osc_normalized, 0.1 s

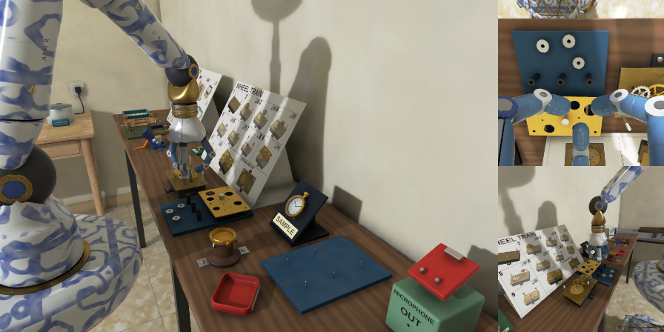R 382 160 962, -1 0 -100, 50 87 -1, 25, tips 0 -21 133, 18 10 132, -18 10 132. Base. Camera 189 -604 1303, 39 84 -38, 90 -43 -1

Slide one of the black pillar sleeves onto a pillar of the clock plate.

[-0.003, 0.009, -0.032, 0.000, 0.000, 0.000, 0.64, 0.000, 0.000, 0.000, 0.000, 0.000, 0.000, 0.000, 0.000, 0.000, 0.000, 0.000, 0.000]
